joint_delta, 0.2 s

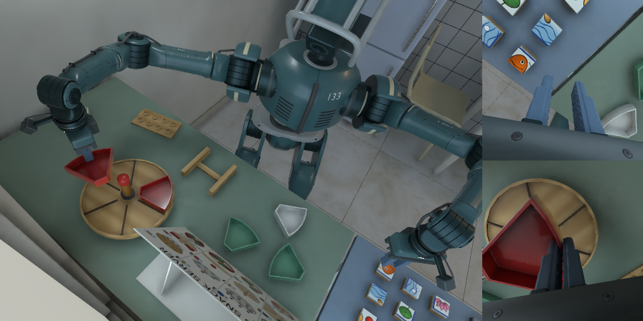R joints 123 75 -109 76 95 -104 42, 426 -545 214, 0 0 -100, -67 -74 -1, 4. L joints 113 49 -107 90 -75 91 -135, 500 277 181, 1 -1 -100, 11 -99 1, 24. Torso joints 323. Base. Camera 826 -151 870, -61 0 -79, -19 97 14

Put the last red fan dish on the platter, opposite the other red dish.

R452475505439494541245496 L500501500501500500500500 B500500500
